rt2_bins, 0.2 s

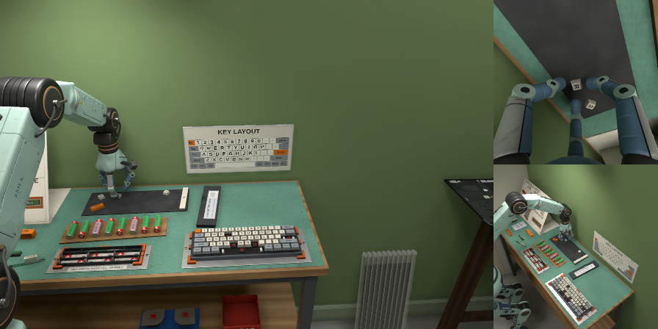R 563 54 32, -1 0 -100, -69 72 0, 36, tips 0 -26 146, 22 13 147, -23 13 147. Base. Camera -372 -505 716, 86 11 -50, 14 -99 1

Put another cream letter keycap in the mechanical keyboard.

0 128 128 126 128 128 128 194 128 130 127 126 127 128 130 127 128 128 128 128
